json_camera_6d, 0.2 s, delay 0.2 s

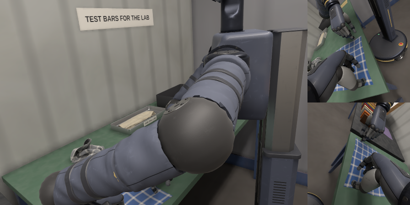R 25 266 707, 9 95 31, -81 25 -53, 20, tips 15 22 124, 16 71 125, 6 43 74, -10 40 66, -21 39 59. L -102 324 572, 9 94 32, -50 32 -81, 20, tips 15 -22 124, 15 -71 125, 6 -44 74, -10 -40 66, -22 -39 59. Base. Camera 530, -9 -95 -31
{"right": {"position": [0.025, 0.266, 0.707], "rotation": [0.578, 0.205, -0.790, -0.811, 0.252, -0.528], "gripper": 0.020, "thumb": [0.015, 0.022, 0.124], "index": [0.016, 0.071, 0.125], "middle": [0.006, 0.043, 0.074], "ring": [-0.010, 0.040, 0.066], "little": [-0.021, 0.039, 0.059]}, "left": {"position": [-0.102, 0.324, 0.572], "rotation": [0.863, 0.084, -0.499, -0.498, 0.318, -0.807], "gripper": 0.020, "thumb": [0.015, -0.022, 0.124], "index": [0.015, -0.071, 0.125], "middle": [0.006, -0.044, 0.074], "ring": [-0.010, -0.040, 0.066], "little": [-0.022, -0.039, 0.059]}, "base": [0.000, 0.000, 0.000]}

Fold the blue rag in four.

{"right": {"position": [0.025, 0.274, 0.709], "rotation": [0.579, 0.204, -0.790, -0.811, 0.252, -0.529], "gripper": 0.020, "thumb": [0.015, 0.022, 0.124], "index": [0.015, 0.071, 0.125], "middle": [0.006, 0.043, 0.074], "ring": [-0.010, 0.040, 0.066], "little": [-0.021, 0.039, 0.059]}, "left": {"position": [-0.101, 0.331, 0.575], "rotation": [0.863, 0.084, -0.499, -0.497, 0.318, -0.807], "gripper": 0.020, "thumb": [0.015, -0.022, 0.124], "index": [0.015, -0.071, 0.125], "middle": [0.006, -0.044, 0.074], "ring": [-0.010, -0.041, 0.066], "little": [-0.021, -0.039, 0.059]}, "base": [0.000, 0.000, 0.000]}
